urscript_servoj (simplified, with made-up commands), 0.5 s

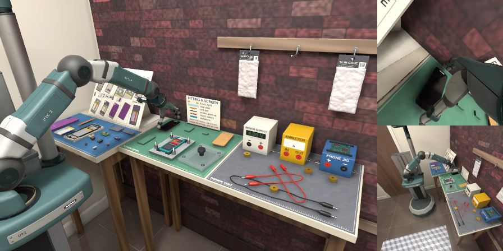R joints -92 47 73 21 0, 22 714 24, 0 1 -100, -3 100 1, 96, tips 15 -27 115, 21 120 115, 4 120 117. Torso joints 475. Base. Camera 785 -136 533, -54 73 -42, 81 58 -4
servoj([-1.6034, 0.8268, 1.2813, 0.3739, 0.0010])
rq_move(0)
set_thumb([0.015, -0.027, 0.115])
set_index([0.021, 0.120, 0.115])
set_middle([0.004, 0.120, 0.117])
set_torso([0.475])
set_base([0.000, 0.000, 0.0000])

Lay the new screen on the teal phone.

servoj([-1.6027, 0.8557, 1.2814, 0.3430, 0.0004])
set_thumb([0.016, -0.027, 0.115])
set_middle([0.004, 0.121, 0.117])
set_base([0.000, 0.000, -0.0001])
